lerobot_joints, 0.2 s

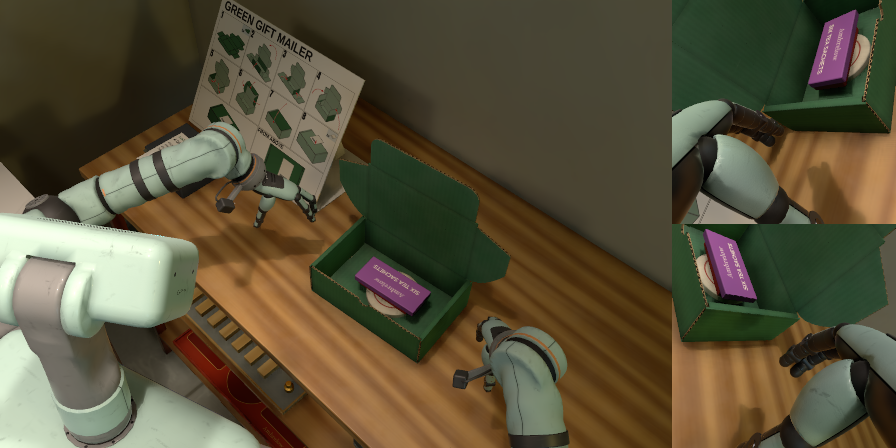R joints 16 53 3 122 88 -97 37, 445 -312 940, 1 2 -100, 91 41 2, 70, tips 13 -2 105, 18 80 105, 3 81 105. L joints 57 43 -38 92 92 -82 18, 554 106 941, -1 1 -100, -60 80 1, 81, tips 13 10 103, 18 -89 104, 4 -90 106. Torso joints 251. Base. Camera -109 -351 1865, 57 30 -76, 46 -89 -1
{"right_j1.pos": 16.2, "right_j2.pos": 52.8, "right_j3.pos": 2.7, "right_j4.pos": 122.5, "right_j5.pos": 87.6, "right_j6.pos": -96.9, "right_j7.pos": 36.9, "right_grip.pos": 87, "right_thumb_x.pos": 12.7, "right_thumb_y.pos": -2.3, "right_thumb_z.pos": 104.6, "right_index_x.pos": 18.1, "right_index_y.pos": 80.4, "right_index_z.pos": 105.3, "right_middle_x.pos": 3.2, "right_middle_y.pos": 80.8, "right_middle_z.pos": 105.2, "left_j1.pos": 57.3, "left_j2.pos": 42.7, "left_j3.pos": -38.1, "left_j4.pos": 92.5, "left_j5.pos": 91.7, "left_j6.pos": -81.8, "left_j7.pos": 18.0, "left_grip.pos": 100, "left_thumb_x.pos": 12.8, "left_thumb_y.pos": 10.2, "left_thumb_z.pos": 103.4, "left_index_x.pos": 17.8, "left_index_y.pos": -89.1, "left_index_z.pos": 104.1, "left_middle_x.pos": 3.6, "left_middle_y.pos": -90.1, "left_middle_z.pos": 105.6, "t1.pos": 251.1, "forward.pos": 0.0, "left.pos": 0.0, "turn_left.pos": 0.0}

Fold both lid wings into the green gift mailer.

{"right_j1.pos": 16.3, "right_j2.pos": 52.7, "right_j3.pos": 2.5, "right_j4.pos": 122.4, "right_j5.pos": 87.5, "right_j6.pos": -96.9, "right_j7.pos": 36.9, "right_grip.pos": 88, "right_thumb_x.pos": 12.8, "right_thumb_y.pos": -2.2, "right_thumb_z.pos": 104.6, "right_index_x.pos": 18.1, "right_index_y.pos": 80.6, "right_index_z.pos": 105.3, "right_middle_x.pos": 3.3, "right_middle_y.pos": 81.0, "right_middle_z.pos": 105.2, "left_j1.pos": 57.3, "left_j2.pos": 42.6, "left_j3.pos": -38.1, "left_j4.pos": 92.2, "left_j5.pos": 91.8, "left_j6.pos": -81.8, "left_j7.pos": 17.9, "left_grip.pos": 100, "left_thumb_x.pos": 13.5, "left_thumb_y.pos": 9.9, "left_thumb_z.pos": 102.8, "left_index_x.pos": 17.9, "left_index_y.pos": -89.1, "left_index_z.pos": 104.1, "left_middle_x.pos": 3.6, "left_middle_y.pos": -90.0, "left_middle_z.pos": 105.6, "t1.pos": 251.1, "forward.pos": 6.3, "left.pos": 28.2, "turn_left.pos": -4.5}
